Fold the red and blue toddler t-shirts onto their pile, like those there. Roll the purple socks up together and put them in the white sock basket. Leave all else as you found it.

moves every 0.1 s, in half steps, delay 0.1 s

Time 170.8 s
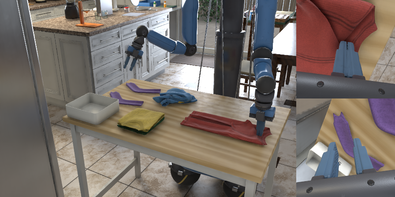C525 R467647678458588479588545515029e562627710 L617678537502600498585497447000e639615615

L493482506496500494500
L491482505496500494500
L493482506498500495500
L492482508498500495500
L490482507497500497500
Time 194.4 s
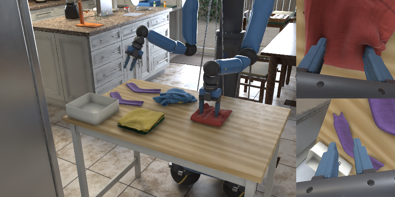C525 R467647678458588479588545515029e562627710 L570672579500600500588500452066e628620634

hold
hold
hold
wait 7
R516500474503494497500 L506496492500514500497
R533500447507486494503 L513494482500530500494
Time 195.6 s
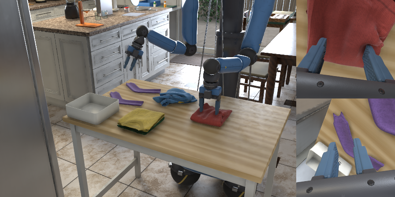C525 R467647678459589479588545515029e562627710 L570671579500600500587500451066e628620634

R538502434508484492500 L514492478500534500500
R540504435508484492500 L516494479500534500492
R539504436508484492500 L513494480500534500500
R541504437508484492504 L513494482500534500497
R543506438506484492500 L513494482500534500500
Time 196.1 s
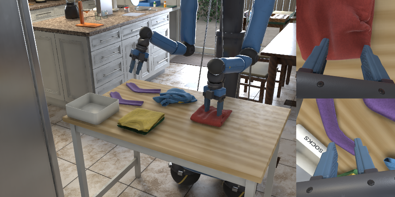C525 R478648660468593481587537532034e559627710 L574670573500600500567500426055e628620632

R543506438506484492500 L512494483500534500500
R543506438508484492500 L510494483500534500500
R545508439508484492500 L509494484500534500495
R545508439508486492500 L508496486500534500500
R547508438506484492503 L506498487498534499497
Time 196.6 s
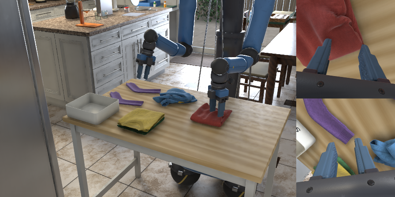C525 R491650641477596484583527548033e553627704 L577668568500600501536501407050e628619629

R549510439506484492500 L506498487498534499500
R547510440508484492500 L505496489500534500500
R548510441508484492500 L503498488500534500500
R548508441506484492500 L500498489500532500496
R551510440506486492500 L499498493502528501500
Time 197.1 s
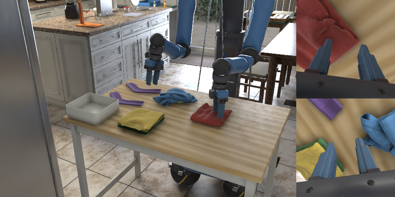C525 R503652626486598488577519561036e550626697 L578668565500600500508500400043e628618627

R554512439505486489500 L499500493505526502500
R555512437505484489500 L497500492505524502500
R555514437504484491500 L497500492505524502497
R559516437504484491500 L497500492505524502500
R558516438505484489500 L499502493508524501500
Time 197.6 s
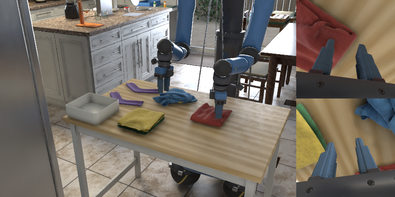C525 R518656609496600492569508572036e548623685 L577668563498600505483505402040e626616624

R558518438505484489500 L499500493506524501500
R558520438505486489500 L498500495505522502497
R558520443505486489500 L497502497505522502500
R557520446504484491500 L498502495505524502500
R556520448506484492500 L499502497505524502500
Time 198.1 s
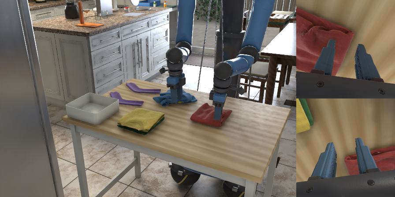C525 R534662592506600498558498582036e548618671 L576668562499599511461510408037e625614620

R551522450506486492500 L501504498505522502500
R548524456503492493500 L501506498504514502500
R547526459505498494500 L500508500
R545528463506500496500 L499512502
R540526470503500497500 L501514503
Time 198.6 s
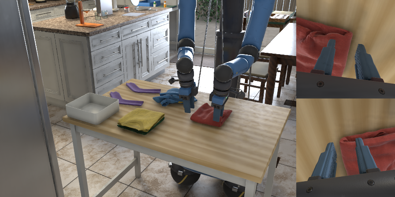C525 R548669579513599505550489586036e550610657 L576670561499599515449512415037e623612617

R525518483
L500502500
hold
hold
hold
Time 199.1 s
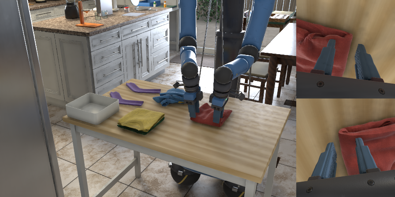C525 R552672576514599506550488586036e552606652 L576672561499599515449512415037e624612618

hold
R503510499 L499512502
R504522500 L498522505
R505524502 L498524505
R504520502 L498520504
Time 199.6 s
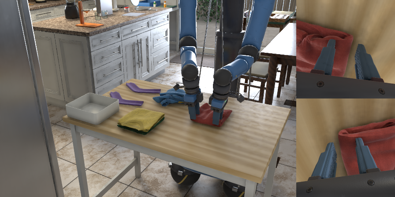C525 R552675576514599506550488586036e552606651 L576675562499599515449512415037e623612618

R502518501 L499518502
R501516498 L500516500
R500514500 L502512501
R500510500 L502510501
R499506502 L500506500
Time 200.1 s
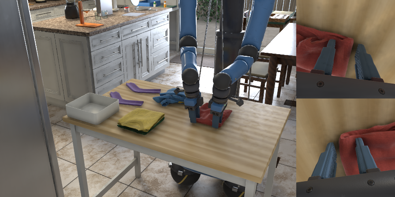C525 R553680576514599506550488586036e552605650 L576680562499599515449512415037e623612618

L500502500
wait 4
R500500500500500500495 L500502500500500500494
hold
hold
hold
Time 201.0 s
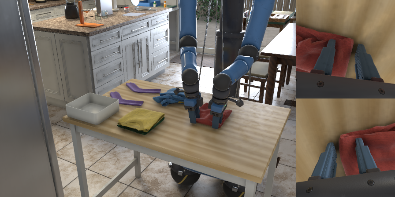C525 R553680576514599506550488586036e552605650 L576680562499599515450513415032e623612618

hold
hold
hold
hold
hold
hold
hold
hold
hold
hold
hold
R500502500
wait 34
R501502498500500500493 L500500500500500500494
R500502500
R502500501500500500490 L500502500500500500489
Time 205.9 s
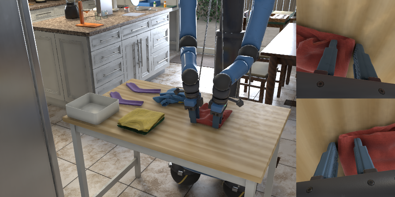C525 R553680576514599506550488585032e552605650 L576680562499599515450513415031e623612618

R501500503 L501502503
R501502503500500500492 L501500503499500502490
R501502503 L501502503499500502493
R503502503500500500495 L503502503500500500491
R503502503 L503502503
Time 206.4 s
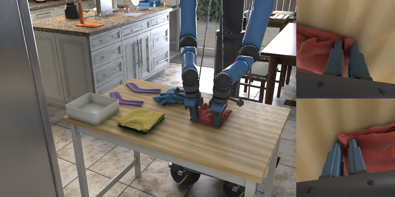C525 R553680577514599506550488585015e552606651 L576680563498599515449512415015e624613618

R502504505500500500496 L503502503500500500497
R502504505
R502504505 L504504502
R503504503 L503504503
R503504503
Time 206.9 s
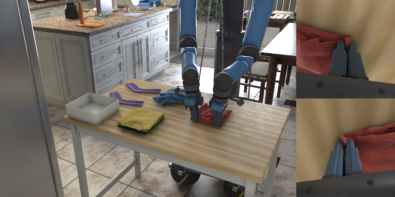C525 R553680578514599506551488585007e552607652 L577680564498599515449512415007e624613619

R503504503 L503504503
R505504504
L503504503
R501504503
hold
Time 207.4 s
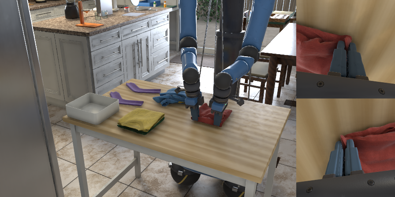C525 R554680578514599506551488585007e553607653 L577680564498599515449512415007e625614620

hold
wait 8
R503484508493500506500 L506482507492500503500
R507462514484500511500 L508462512483500508500
R510450517482500512500 L510450517480500511500
R509446519480500511500 L509446519479500513500
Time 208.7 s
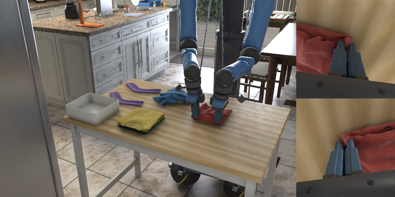C525 R555676579510599500551495586007e554612659 L578676565495599509449506414007e628617625

R511448520483500510500 L510448517482500512500
R510450517485500509500 L510450517485500509500
R510450517485500509500 L510450517486500507500
R511450520485500509500 L511450520485500509500
R511450520485500509500 L511448520485500509500
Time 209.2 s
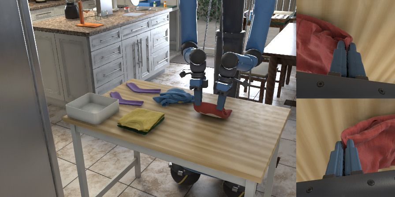C525 R557662584501599484551514585007e557619672 L581662570486599492450486415007e636623636

R511448520485500509500 L511448520485500509500
R509448519487500510500 L510450517485500509500
R508448517487500510500 L510450517485500509500
R508450512485500509500 L507448514485500509500
R508450512485500509500 L506448511485500509500
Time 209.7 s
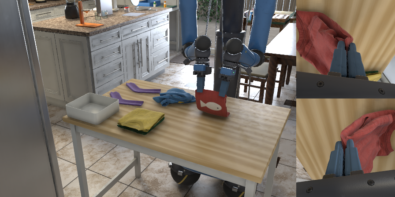C525 R560647589492595470549530582007e559622680 L583647576477595478452470418006e642625645

R506448511485500509500 L508448512485500509500
R506446511484500511500 L508448512485500509500
R506446511484500511500 L507446510485500509500
R504446511485500509500 L505446509485500509500
R503446508485500509500 L504446506485500509500
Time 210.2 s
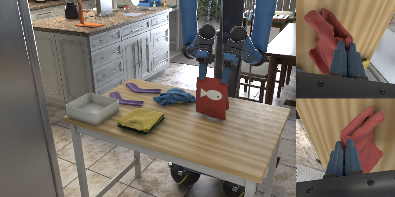C525 R562633593484589456545546577007e561623685 L585633579469589465455454423006e645626650

R504450506485500509500 L504450506485500509500
R500470504490500507500 L503470503
R499490502 L502490501497500501500
hold
hold
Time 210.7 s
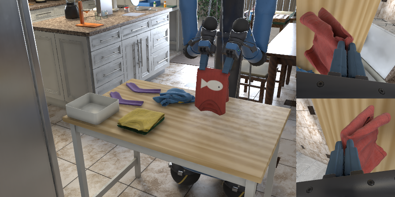C525 R562623594479583448542556572007e562624686 L586623580464583457458444428006e646626651

hold
hold
hold
hold
hold
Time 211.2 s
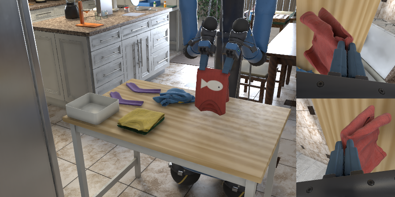C525 R562623594479583448542556572007e562624686 L586623580465583457458445428006e646626651

hold
hold
hold
hold
hold
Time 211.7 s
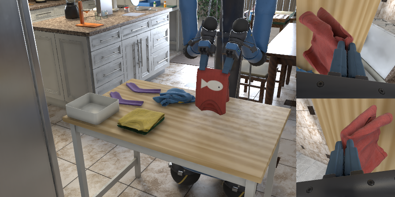C525 R562623594479583448542556572007e562624686 L586623580465583457458445428006e646626651

hold
hold
hold
hold
hold
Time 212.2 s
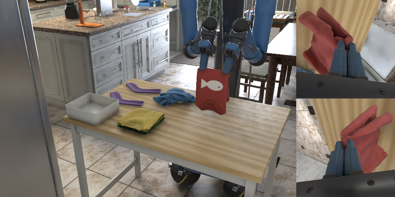C525 R562623594479583448542556572007e562624686 L586623580465583457458445428006e646626651

hold
hold
hold
hold
hold
